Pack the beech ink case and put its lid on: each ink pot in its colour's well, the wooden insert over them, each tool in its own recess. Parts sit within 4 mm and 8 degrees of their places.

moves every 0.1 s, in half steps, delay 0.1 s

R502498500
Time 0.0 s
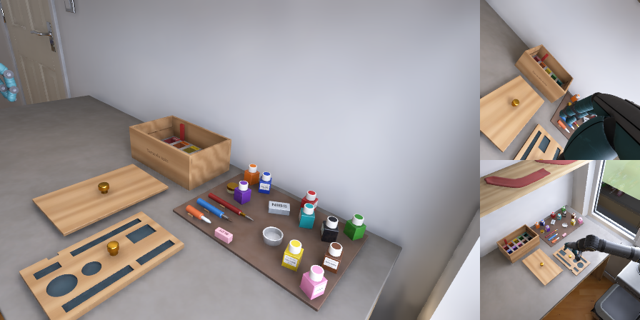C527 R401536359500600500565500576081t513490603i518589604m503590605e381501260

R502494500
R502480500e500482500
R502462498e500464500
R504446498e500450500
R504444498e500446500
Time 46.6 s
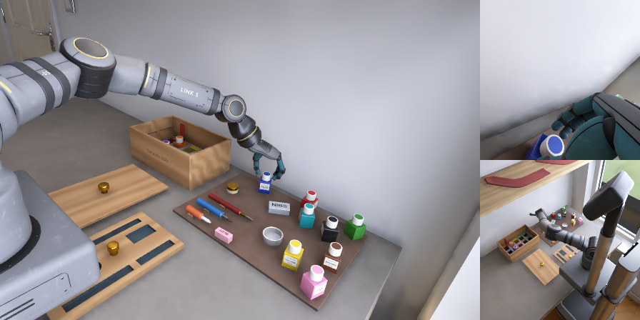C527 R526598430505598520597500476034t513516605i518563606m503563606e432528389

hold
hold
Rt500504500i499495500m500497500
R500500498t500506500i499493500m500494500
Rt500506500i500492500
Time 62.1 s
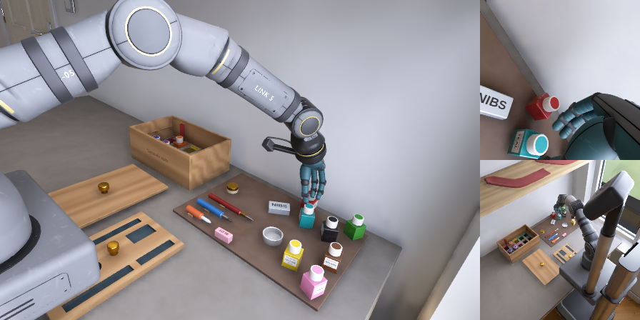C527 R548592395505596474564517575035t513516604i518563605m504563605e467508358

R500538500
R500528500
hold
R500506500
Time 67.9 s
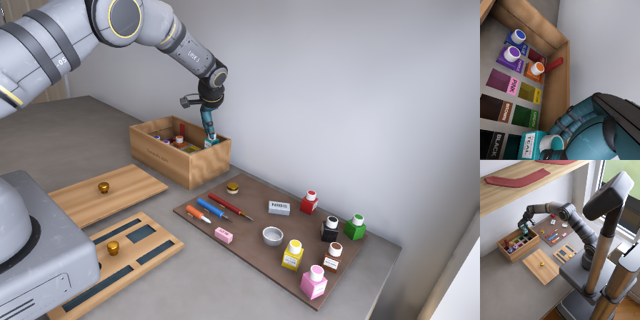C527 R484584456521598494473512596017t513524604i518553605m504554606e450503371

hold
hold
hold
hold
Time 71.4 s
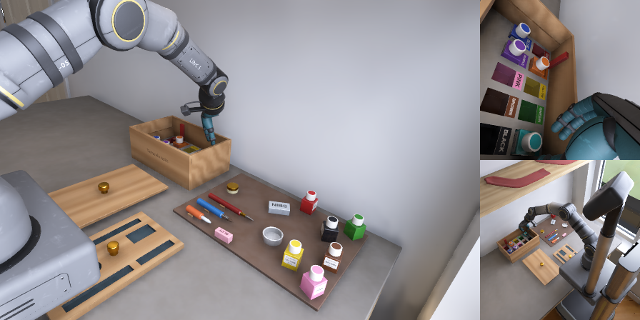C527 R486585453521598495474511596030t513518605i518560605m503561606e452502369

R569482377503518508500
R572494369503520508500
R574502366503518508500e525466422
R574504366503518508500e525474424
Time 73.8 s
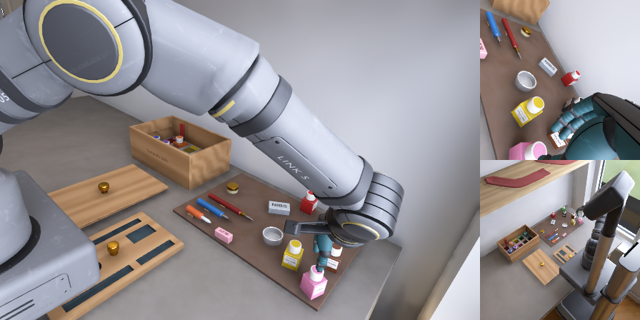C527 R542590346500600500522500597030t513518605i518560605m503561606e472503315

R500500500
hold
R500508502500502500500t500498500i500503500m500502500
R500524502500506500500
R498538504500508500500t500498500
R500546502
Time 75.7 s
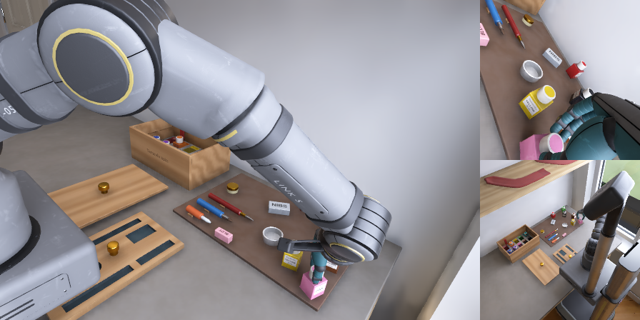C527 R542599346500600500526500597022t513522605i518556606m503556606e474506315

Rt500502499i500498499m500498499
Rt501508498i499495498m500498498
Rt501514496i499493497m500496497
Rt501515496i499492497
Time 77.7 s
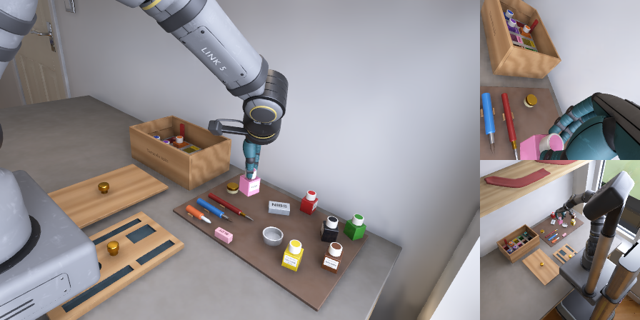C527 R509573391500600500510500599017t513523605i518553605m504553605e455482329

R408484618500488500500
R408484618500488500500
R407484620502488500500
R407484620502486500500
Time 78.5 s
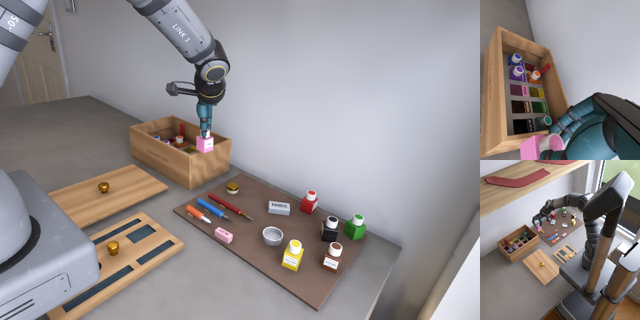C527 R480569429500600499495501600017t513523605i518553605m504553605e449482345

R410486614502486500500
R415490609502484500500
R424494598502486500500
R433498587
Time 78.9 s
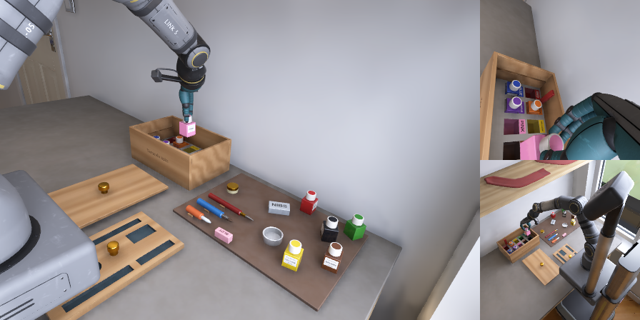C527 R467567447500600499487501599017t513523605i518553605m504553605e446485356

R446508568
R458522551
R474526533
R486520518t502514496m500496499
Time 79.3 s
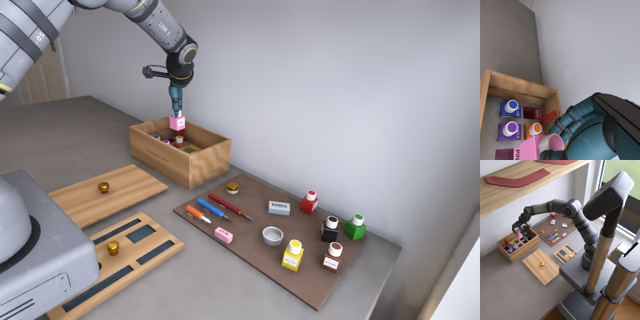C527 R458569458500600499485501599017t513523605i518553605m504553605e444490364

hold
hold
R500500500
hold
hold
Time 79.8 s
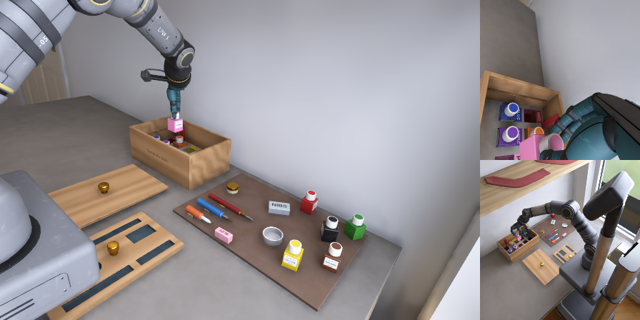C527 R457571460500600500485500599017t513524604i518553605m503553606e443492366

R502516496502500500500
R505534495504502500500
R505560495
R504574496
R502580498
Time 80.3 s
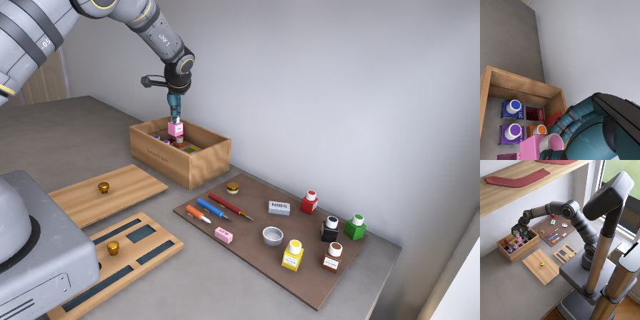C527 R457575460500600501485499599017t513524604i518553605m503553606e445493366

R500572498
R500556500
R500538498
hold
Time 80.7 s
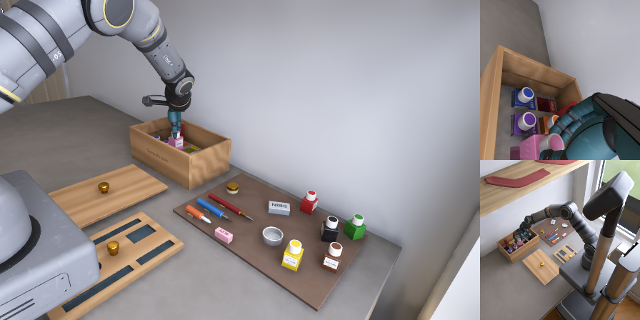C527 R457587460500600501485499599017t513524604i518553605m503553606e448498369

R500510498
hold
hold
R502498500
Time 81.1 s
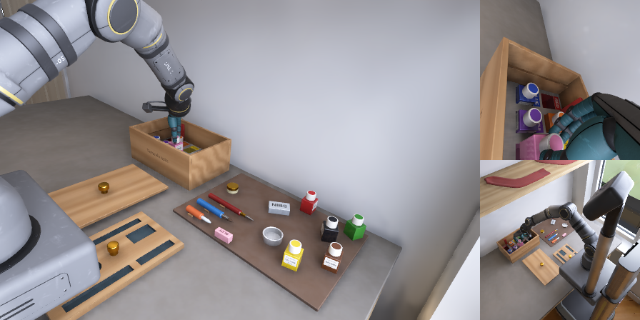C527 R457590460500600502486498599017t513524604i518553605m503553606e449500370

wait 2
R502502498502500502500
R502508498
R502514498
R502520500
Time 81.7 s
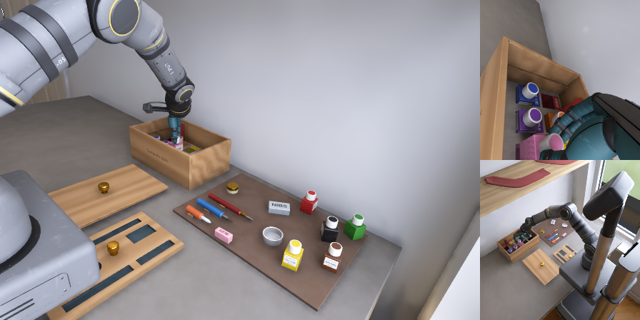C527 R457590460499600502485498599017t513524604i518553605m503553606e450500370

R500526500
R500530500
R500530498
R500528498
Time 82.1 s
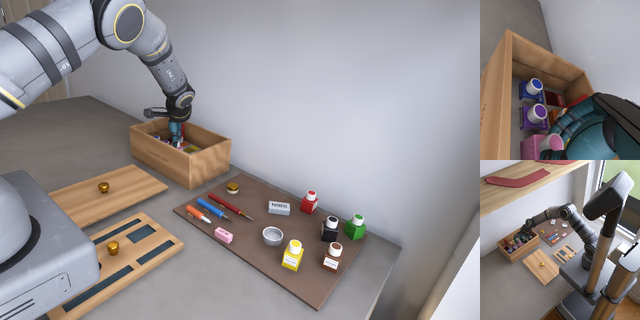C527 R457594460499600502486498599017t513524604i518553605m503553606e451503370

R500518498
hold
hold
hold
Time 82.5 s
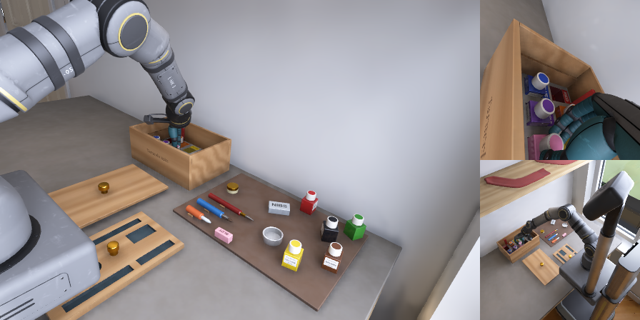C527 R457598460499600502485498599017t513524604i518553605m503553606e452505371

hold
Rt500507498i500496499m500498499
Rt500499500i500499500m500499500
Ri500501500m500501500
Rt500499500i500502500m500502500
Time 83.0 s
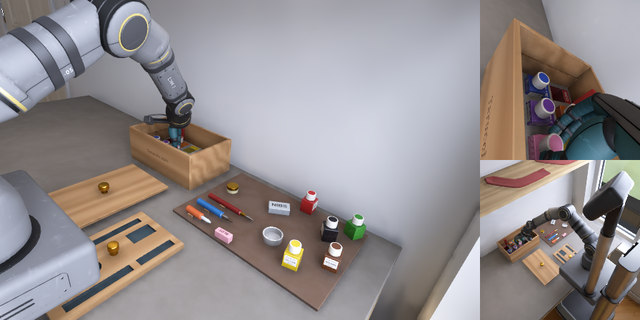C527 R457598460499600502486498599019t513522605i518554606m503554606e452505371

Rt500499500i500502500m500503500
Rt500498500i500503500m500503500
Rt500495500i500505500m500506500
Rt500497500
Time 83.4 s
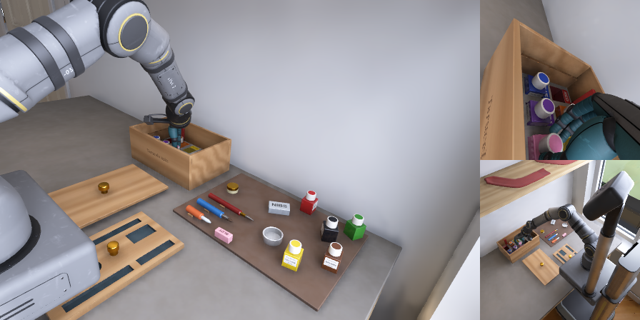C527 R457598460499600502486498599024t513521605i518557606m503557606e452505371

Ri499503500
Rm500501500
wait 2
R502484500
R502456500e483472494
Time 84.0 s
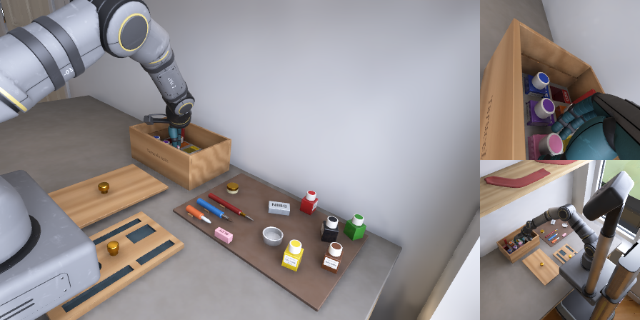C527 R457598460499600502486498599030t513518605i517560606m503561606e452505371

R511430491
R527414473
R552420450500504500500
R575438426500510500500
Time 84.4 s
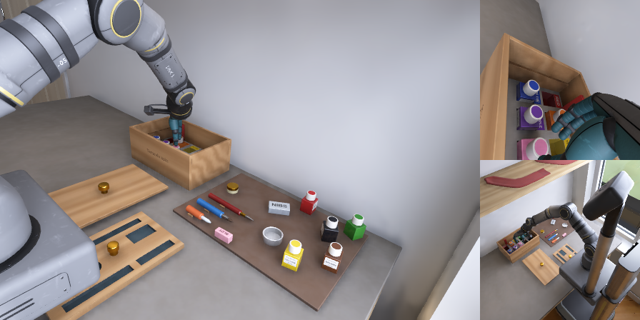C527 R459589459499600502486497599030t513518605i517560606m503561606e450499369

R591462410500516500500
R600482401498518500500
R607494396498518500500
R609500396498518502500
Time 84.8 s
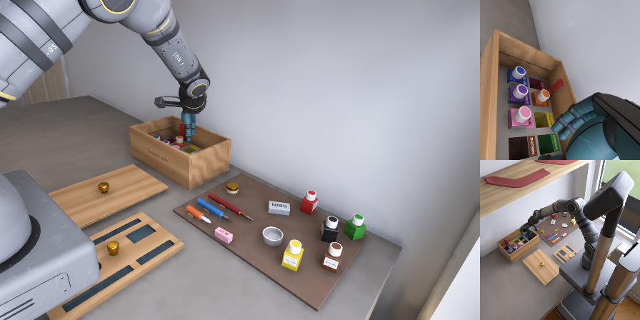C527 R471582446499600503492497600030t513518605i517560606m503561606e454492358

R609502394498518500500
R609504394498518500500
R609504394498518500500
R609504394498518500500
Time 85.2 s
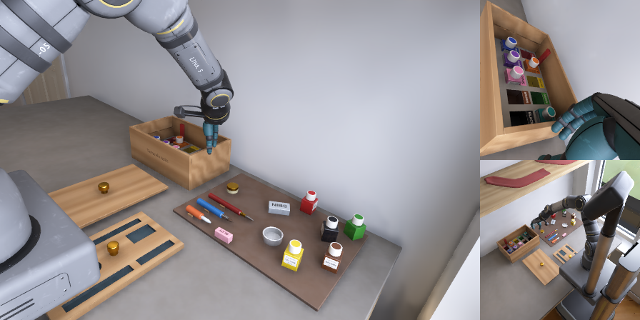C527 R488582429500600502502498600030t513518605i517560606m503561606e459490347

R609504394498516500500
R609506394500516500500e522508452
R609506394500516500500e521512456
R609506394500518500500e523516458
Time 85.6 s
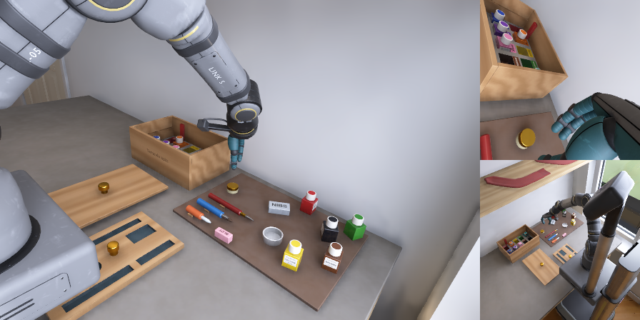C527 R505582412500600502511499599030t513518605i517560606m503561606e463490338

R609504394498518500500
R609504394498518500500
R609504394498516500500
R609506394498516500500
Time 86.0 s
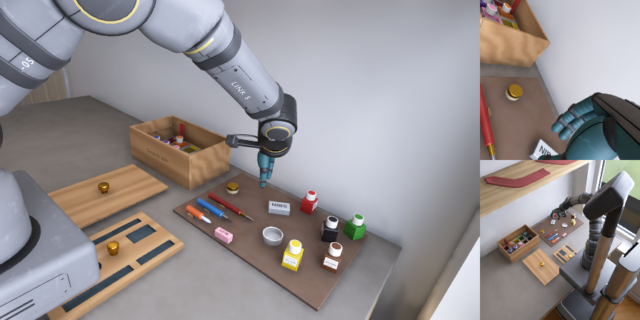C527 R522583396500600501521499598030t513518605i517560606m503561606e466493331

R609506394498520500500
R607508396498526500500
R600510403500524500500
R591514412
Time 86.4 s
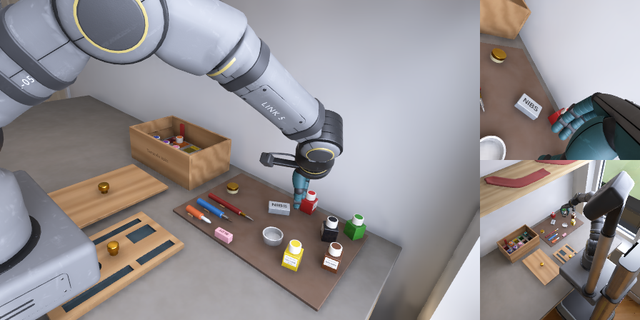C527 R539584379500600501531500595030t513518605i517560606m503561606e471499326

R577522424500508498500
R563532439
R543534457
R525524475
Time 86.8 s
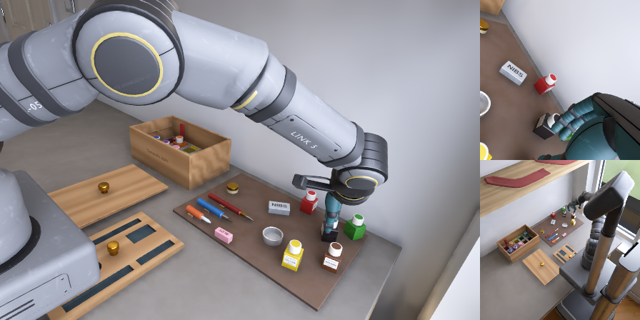C527 R552587366500600501537499593030t513518605i517560606m503561606e476508323

hold
hold
hold
hold
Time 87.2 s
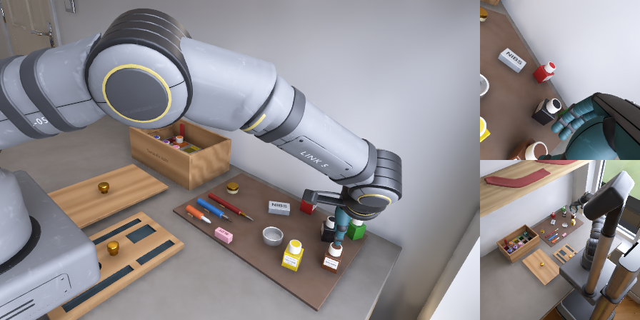C527 R555590362500600501537499593030t513518605i517560606m503561606e478512322

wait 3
R500498502
hold
hold
R500514502498494500500t500498500i500503500m500502500
R500530502498488502500
R502544502498488502500t500498500
R502546500
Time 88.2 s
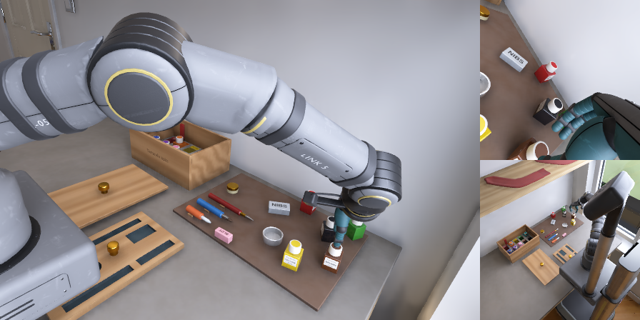C527 R555592363500600500535500594033t512517605i517563606m503563606e478513323

R500536500500496500500
hold
hold
hold
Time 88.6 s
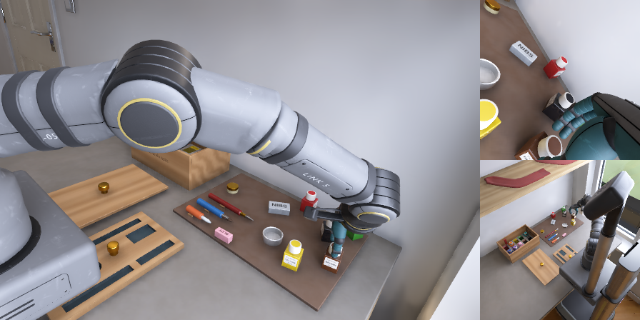C527 R555598363499600500532500595035t512516605i517563606m503563606e480519323

hold
Rt500504500i500496500m500496500
Rt500506500i500494500m500494500
Ri500493500m500494500
Rt500505500i500493499m500493499
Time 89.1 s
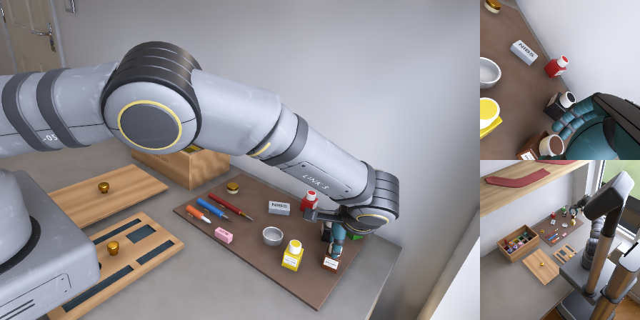C527 R555598363500600500532500595029t512519605i517560606m503560606e480519323

Rt500505500i500493499m500493499
Ri500494500m500494500
Rt500501500i500499500m500499500
Rt501507498i500497499m500499499
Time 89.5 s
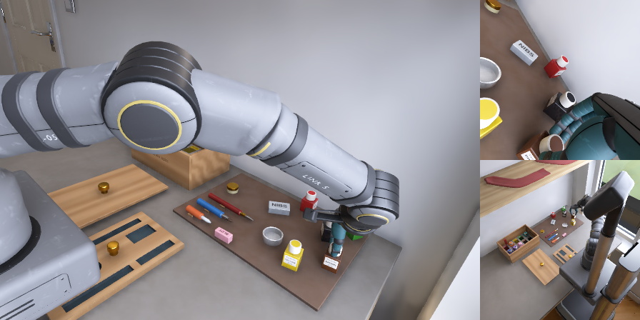C527 R555598363500600500532500595019t512522605i518553606m503554606e480519323

Rt501512497i500495498m500497498
Rt501515495i500492497
R500498500t501511497i500494498
R500492500i499494498m501495498
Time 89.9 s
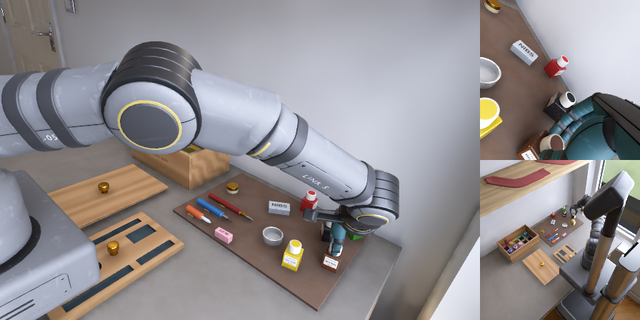C527 R555598363500600500532500595017t513524604i518553605m503554606e480519323

R498482502t500509498
R486466513i499493498
R472454529
R448446552
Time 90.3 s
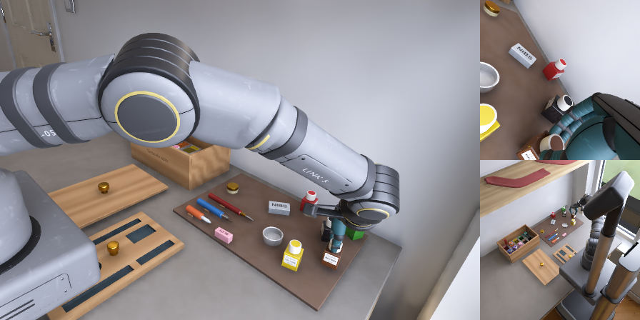C527 R554595363500600500532500595018t513523605i517553605m504554605e479517323

R427446572500502500500
R409450588500506500500t501512497
R400454597500508500500t501513496i500492498m500495498
R395458603500510500500t501515496m500494498
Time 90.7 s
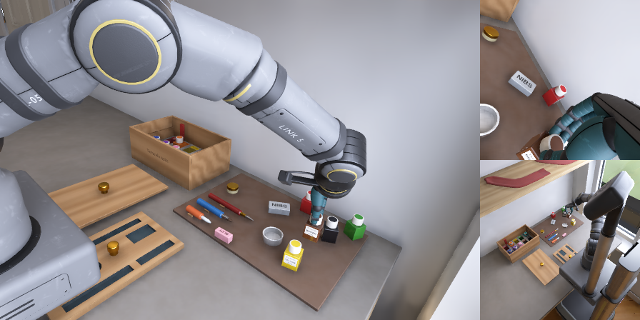C527 R543587375500600500534500594017t513523605i517553605m504554605e474504325

R393462604500508500500
R393464604500508502500t501514496
R393464602500508502500i499491497
R393464602
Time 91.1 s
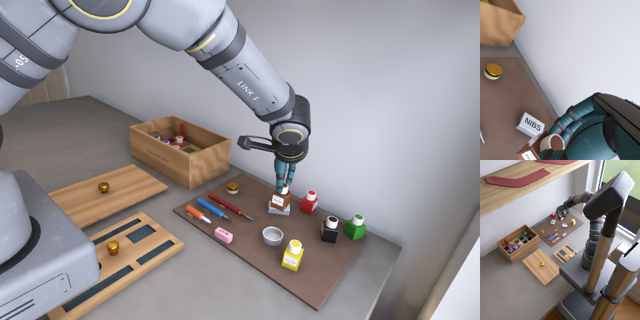C527 R527581391500600500538500592017t513524604i518553605m503554605e466492331

R393464604500506500500
R393464604500506500500
R393462604500508500500
R393462604500508500500
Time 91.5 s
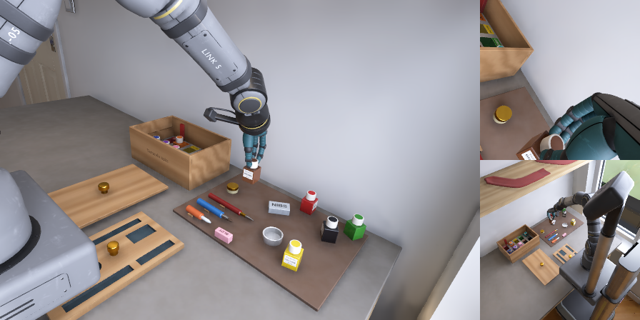C527 R513577406500600500541500591017t513524604i518553605m503554605e456485339

R393462604500508500500
R393462604500506500500
R393462604502506500500
R393462606502508500500
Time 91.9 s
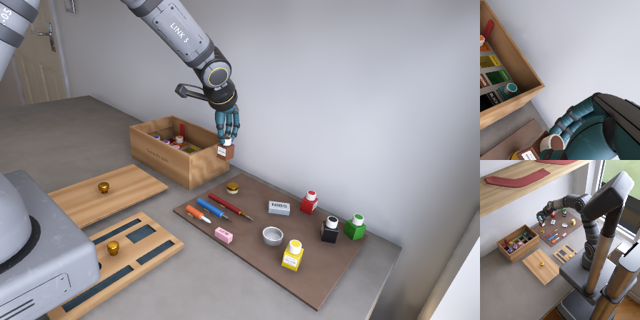C527 R494570425500600499545501589017t513524604i518553605m503554605e445481349

R393466604502508500500
R400470599500510500500
R409476590500508498500
R418488579
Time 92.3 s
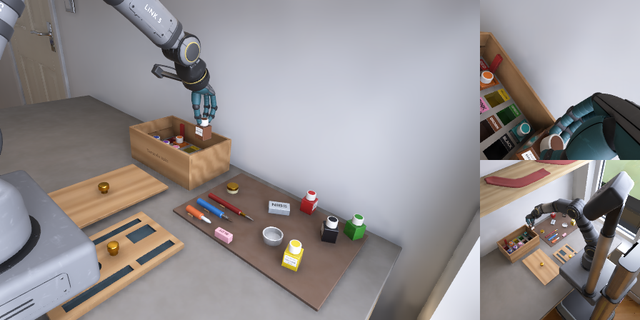C527 R478565441500600500549500587017t513524604i518553605m503554605e433481358

R432502567
R450524547500502500500
R470540529
R486538513
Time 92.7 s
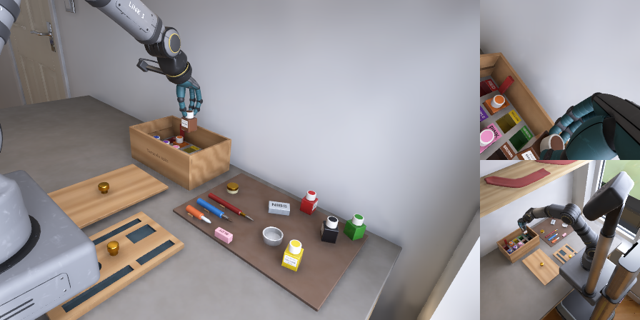C527 R468566452500600499551500586017t513524604i518553605m503554605e425484365

hold
hold
hold
hold
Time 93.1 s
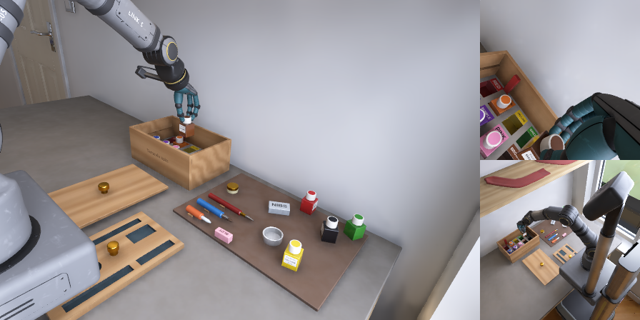C527 R467570453500600499551500586017t513524604i518553605m503554605e425486367

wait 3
R502498498
hold
hold
R502516498502494500500
R502536498504488498500
R502560498504488498500
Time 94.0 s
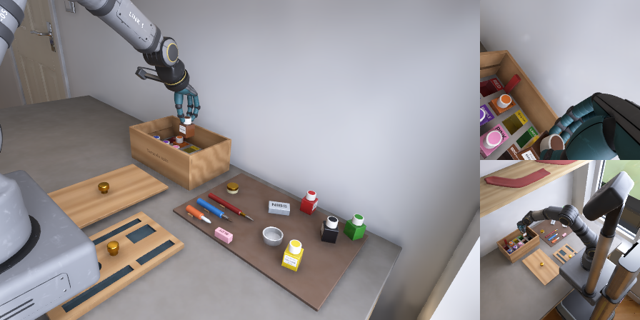C527 R467571453500600500550500587017t513524604i518553605m503554605e425486367

R502576498
R500580498
R500576498500498500500t500513496
R500558498
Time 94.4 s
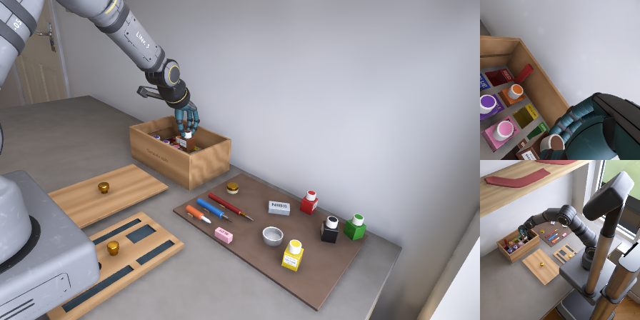C527 R467583453501600501546498589017t513524604i518553605m503554605e429489370

R502540498
R502522498
hold
hold
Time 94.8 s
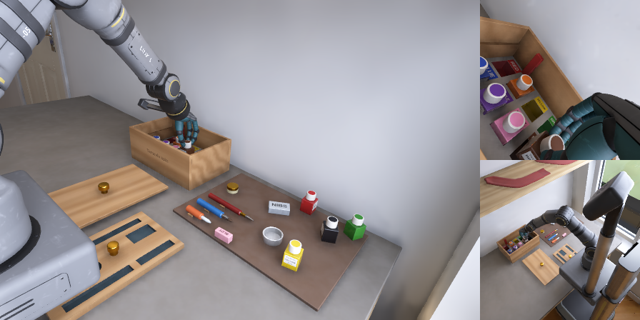C527 R467590453501600501546499589017t512524604i518553605m503554605e431493373

hold
hold
R500500500500502500500
R498502500
R498504502
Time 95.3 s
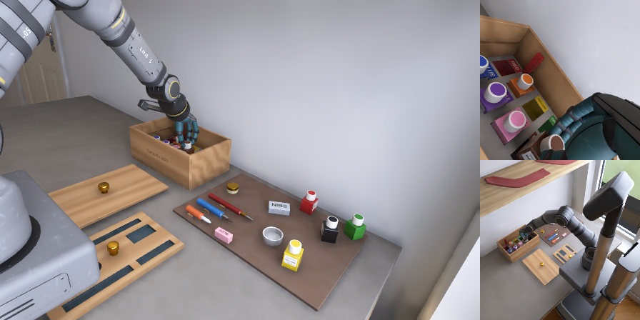C527 R467590453501600501546498589017t512524604i518553605m503554605e431493373

R500508500500502502500
R502512500
R502518498
R502524498
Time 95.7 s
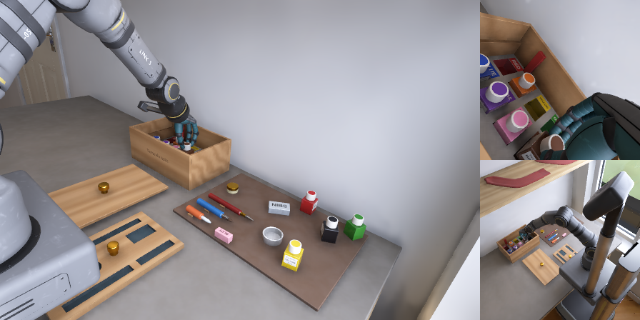C527 R466592453500600501547499588017t512524604i518553605m503554605e430494374

R500530498
R500532498
R500528500
R502520498
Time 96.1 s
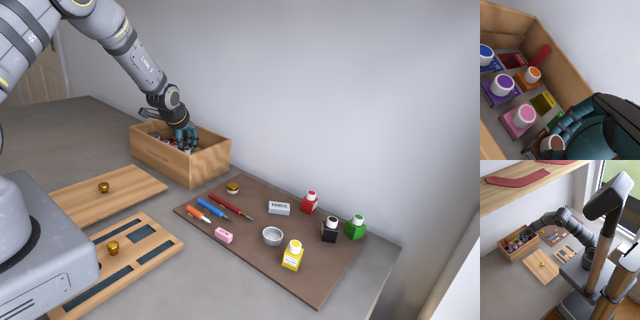C527 R466596453500600501547499588017t512524604i518553605m503554605e431496376

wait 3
Rt500510497i500494498m500495498
Rt500504499i500498499m500498499
R500500500t500499500i500501500m500501500
Rt500499500i500501500m500502500
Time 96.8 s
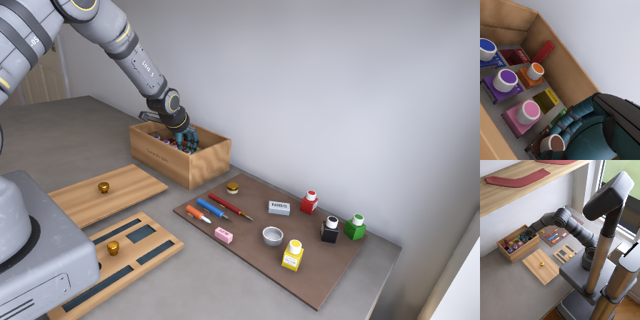C527 R467598453500600501547499588019t512523604i518553605m503554605e432497377

Rt500498500i500502500m500502500
Rt500498500i500502500m500503500
Rt500495500i500506500m500505500
Rt500496500
Rt500498500
hold
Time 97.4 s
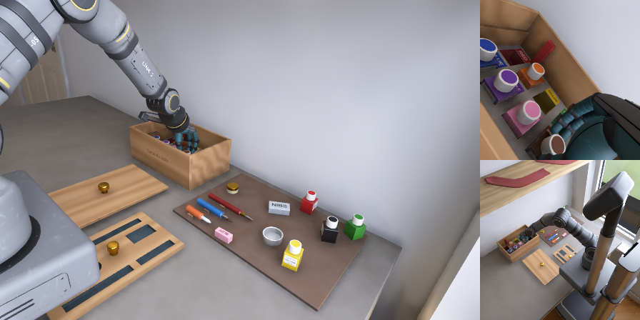C527 R466598453500600501547499588028t512518604i518559605m503560605e432497377

R502494498
R502472498
R504446496
R520422486
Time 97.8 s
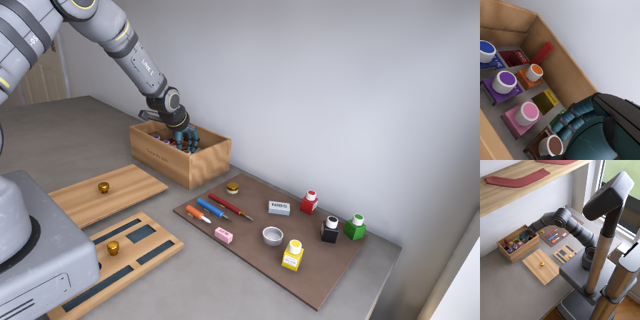C527 R467596453500600501547499588030t512518604i518560605m503561605e432497376

R537414472
R566424453498498498500
R588444438497498494500
R603466425495496493500
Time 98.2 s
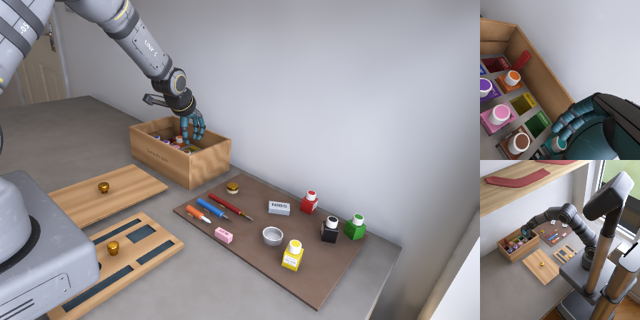C527 R473584448501600501547499588030t512518604i518560605m503561605e433490370

R610482418495496491500
R616490417495496491500
R617496415497496494500
R619498415497496494500
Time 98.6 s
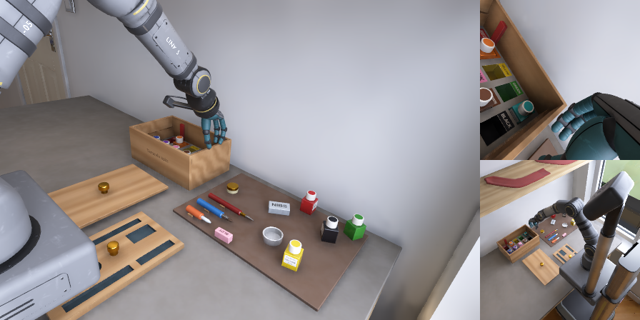C527 R490581435506600498545499589030t512518604i518560605m503561605e443487360

R619500413497496494500
R619500413497496494500
R619500415497496494500
R619498415497496494500
